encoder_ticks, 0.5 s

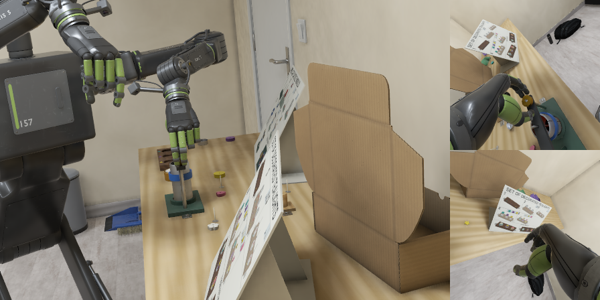R joints 108 18 -75 72 73 -91 38, 583 -58 351, -1 -11 -99, 97 22 -3, 39, tips 15 10 125, 15 83 125, 6 44 74, -10 41 66, -22 39 59. L joints 109 70 -109 132 71 -54 39, 407 203 141, 0 0 -100, -87 50 0, 36, tips 15 -21 124, 23 -73 126, 6 -72 125, -10 -40 66, -22 -40 59. Torso joints 390. Base. Camera 1622 -567 525, -77 58 -25, 62 78 -10
3277,2247,1192,2871,2877,1010,2484,39,15,10,125,15,83,125,6,44,74,-10,41,66,-22,39,59,3283,2844,809,3547,2861,1432,2491,36,15,-21,124,23,-73,126,6,-72,125,-10,-40,66,-22,-40,59,390,0,0,2048

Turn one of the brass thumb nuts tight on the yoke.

3278,2247,1192,2870,2877,1010,2483,39,15,10,125,15,84,125,6,44,74,-10,41,66,-21,39,59,3255,2633,847,3588,2731,990,3301,37,15,-21,124,23,-73,126,6,-72,126,-10,-40,65,-22,-40,59,389,0,0,2048
